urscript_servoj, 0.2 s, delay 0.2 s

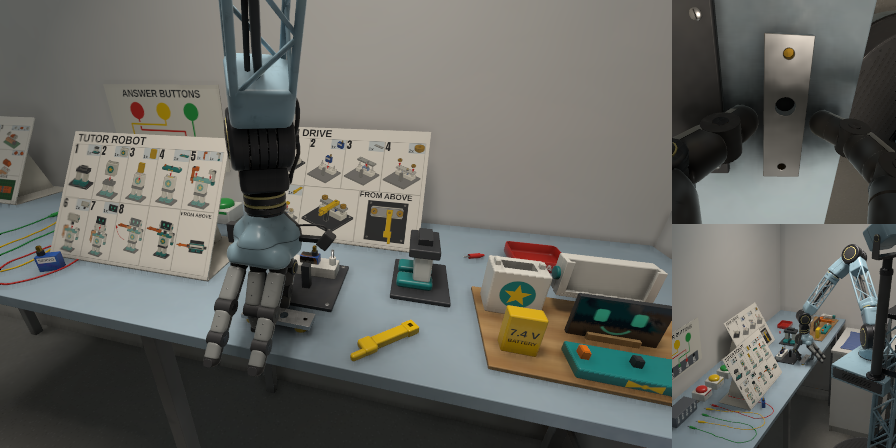R joints 43 44 47 128 -61 38 -147, 545 -38 27, -4 -2 -100, -95 -30 4, 40, tips 0 -33 175, 30 120 161, 0 31 178, -30 123 158. Torso joints 491. Base. Camera 248 -341 369, 78 48 -41, 53 -85 0
servoj([0.7556, 0.7717, 0.8252, 2.2411, -1.0664, 0.6581, -2.5645])
rq_move(188)
set_thumb([0.000, -0.033, 0.175])
set_index([0.030, 0.120, 0.161])
set_middle([0.000, 0.031, 0.178])
set_ring([-0.030, 0.123, 0.158])
set_torso([0.491])
set_base([0.000, 0.000, 0.0000])

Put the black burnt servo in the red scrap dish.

servoj([0.8381, 0.6912, 0.9396, 2.2389, -0.9313, 0.7309, -2.6699])
rq_move(187)
set_index([0.030, 0.126, 0.156])
set_ring([-0.030, 0.125, 0.157])
